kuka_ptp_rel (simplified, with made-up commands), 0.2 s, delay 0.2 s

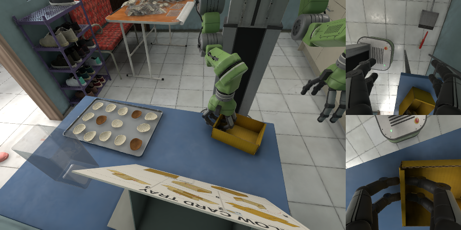R joints -16 -7 27 89 126 139 69, 437 -94 21, 0 -1 -100, 28 96 -1, 8, tips 18 -13 131, 18 11 130, -18 13 130, -18 -11 131. L joints 6 -46 72 91 112 157 -65, 355 227 121, 1 0 -100, 99 15 1, 120, tips 19 68 146, 18 -68 147, -18 -68 147, -18 68 146. Torso joints 715. Base. Camera 901 -126 555, -65 -21 -73, -26 96 -5

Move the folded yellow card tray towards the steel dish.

R: GRIP(0.0)
R: SET_thumb({thumb_x 0.0, thumb_y 1.6, thumb_z -3.2})
R: SET_index({index_x 0.0, index_y -6.8, index_z -4.2})
R: SET_middle({middle_x 0.0, middle_y -4.0, middle_z -4.5})
R: SET_ring({ring_x 0.0, ring_y 5.6, ring_z -5.1})
L: GRIP(120.2)
